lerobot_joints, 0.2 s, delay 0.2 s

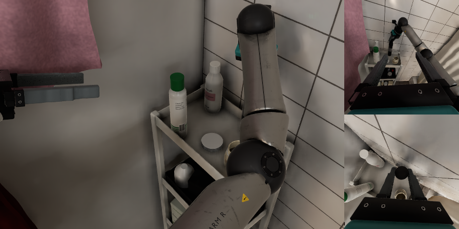R joints 91 41 -54 53 -125 91 23, 603 -387 205, 47 -16 -87, -34 -94 -1, 33. L joints 164 42 -117 134 83 -16 -92, 303 -81 395, 51 -81 -29, -74 -59 33, 80. Torso joints 277. Camera -66 -278 697, 72 12 -69, 12 -99 -4
{"right_j1.pos": 90.7, "right_j2.pos": 41.1, "right_j3.pos": -54.5, "right_j4.pos": 53.3, "right_j5.pos": -125.0, "right_j6.pos": 91.0, "right_j7.pos": 23.2, "right_grip.pos": 42, "left_j1.pos": 164.3, "left_j2.pos": 41.9, "left_j3.pos": -117.0, "left_j4.pos": 134.2, "left_j5.pos": 83.2, "left_j6.pos": -16.2, "left_j7.pos": -92.1, "left_grip.pos": 100, "t1.pos": 276.9}

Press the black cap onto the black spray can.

{"right_j1.pos": 92.9, "right_j2.pos": 39.6, "right_j3.pos": -55.0, "right_j4.pos": 50.0, "right_j5.pos": -125.0, "right_j6.pos": 92.4, "right_j7.pos": 21.7, "right_grip.pos": 0, "left_j1.pos": 164.4, "left_j2.pos": 41.9, "left_j3.pos": -117.0, "left_j4.pos": 134.2, "left_j5.pos": 83.6, "left_j6.pos": -16.2, "left_j7.pos": -92.4, "left_grip.pos": 100, "t1.pos": 276.6}
